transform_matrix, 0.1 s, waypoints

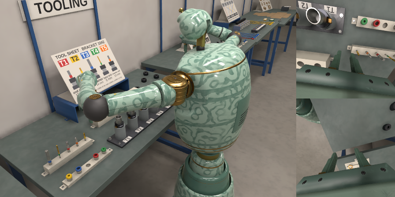R 371 -459 1068, 1 1 -100, 100 -4 1, 54. L 461 357 956, 1 -2 -100, 9 100 -2, 28. Base. Camera -358 976 1602, 53 -69 -48, -80 -59 -4
right matrix: 0.045 0.999 0.008 0.371 0.999 -0.045 0.006 -0.459 0.007 0.008 -1.000 1.068; gripper: 0.054
left matrix: -0.996 0.088 0.006 0.461 0.087 0.996 -0.016 0.357 -0.007 -0.015 -1.000 0.956; gripper: 0.028
base: 0.000 0.000 0.000

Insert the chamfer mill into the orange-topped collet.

right matrix: 0.054 0.999 0.007 0.371 0.999 -0.054 0.005 -0.459 0.006 0.006 -1.000 1.069
left matrix: -0.996 0.089 0.009 0.481 0.088 0.996 -0.010 0.447 -0.009 -0.009 -1.000 0.936
base: 0.000 0.000 -0.001
